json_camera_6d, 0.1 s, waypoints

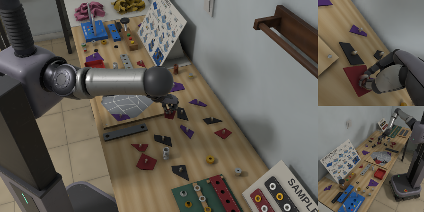R 46 22 1343, 2 73 68, 95 -23 22, 2, tips 12 29 105, 13 49 106, 6 37 58, -8 35 51. Base. Camera 1002, -1 -73 -68
{"arm": {"position": [0.046, 0.022, 1.343], "rotation": [-0.314, -0.641, 0.700, 0.949, -0.225, 0.219], "gripper": 0.002, "thumb": [0.012, 0.029, 0.105], "index": [0.013, 0.049, 0.106], "middle": [0.006, 0.037, 0.058], "ring": [-0.008, 0.035, 0.051]}, "base": [0.000, 0.000, 0.000]}

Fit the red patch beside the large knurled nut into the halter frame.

{"arm": {"position": [-0.054, -0.025, 1.395], "rotation": [-0.833, -0.376, 0.406, 0.554, -0.572, 0.605], "gripper": 0.000, "thumb": [0.013, 0.035, 0.104], "index": [0.014, 0.043, 0.104], "middle": [0.006, 0.037, 0.058], "ring": [-0.008, 0.035, 0.051]}, "base": [0.000, 0.000, 0.001]}
